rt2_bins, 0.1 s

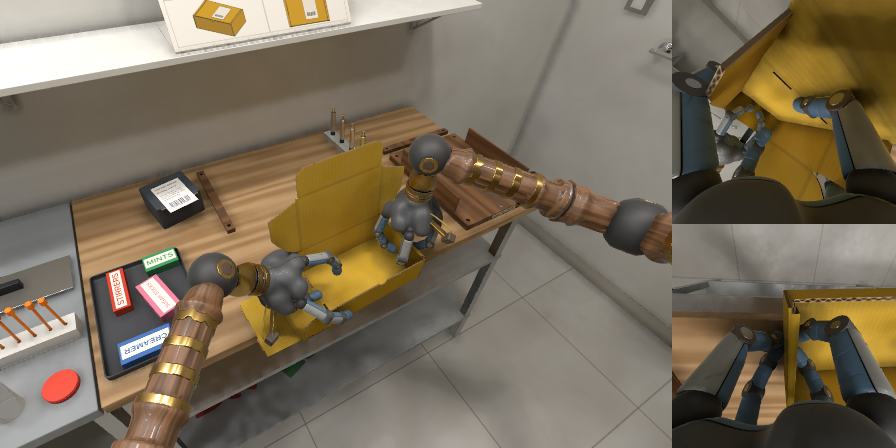R 715 -128 879, 0 5 -100, 67 74 3, 14, tips 0 -10 174, 24 1 171, 2 23 171, -9 0 174. L 709 95 890, 3 -77 -63, -2 63 -77, 54, tips 0 31 178, 88 0 179, 0 -42 179, -93 6 179. Base. Camera 263 338 1607, 60 -36 -72, -49 -87 3

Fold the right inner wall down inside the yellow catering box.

0 128 128 128 137 128 128 255 128 128 128 128 128 128 128 128 127 128 128 128 128 128 128 128 128 128 170 128 128 128 128 128 128 128 128 128 128 128 128 128 128 128
